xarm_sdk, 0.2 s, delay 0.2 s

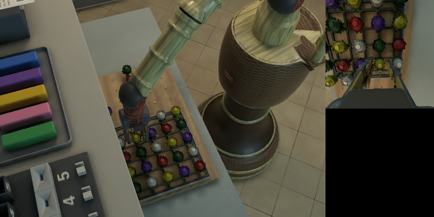R 700 101 90, 0 0 -100, 98 -18 0, 42. Camera 941 637 1272, -28 -43 -86, -86 51 2
arm.set_servo_cartesian([699.7, 101.1, 90.0, 179.9, 0.1, 79.6])
arm.set_gripper_position(272)

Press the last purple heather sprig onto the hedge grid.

arm.set_servo_cartesian([705.8, 78.5, 136.3, 179.9, 0.1, 79.6])
